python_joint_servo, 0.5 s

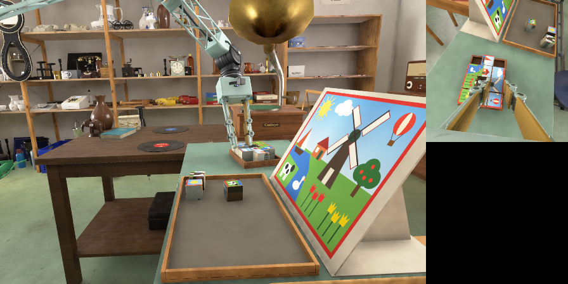R joints -32 62 70 -29 62 128, 887 356 69, 8 -46 -88, -98 -19 1, 39. Torso joints 152. Camera 760 -625 307, 2 97 -24, 100 -3 -3
arm.servo_j([-0.553, 1.077, 1.225, -0.515, 1.089, 2.232])
arm.gripper.move(0.039)
torso.move(0.152)

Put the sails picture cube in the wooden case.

arm.servo_j([-0.553, 1.080, 1.232, -0.518, 1.076, 2.236])
arm.gripper.move(0.030)
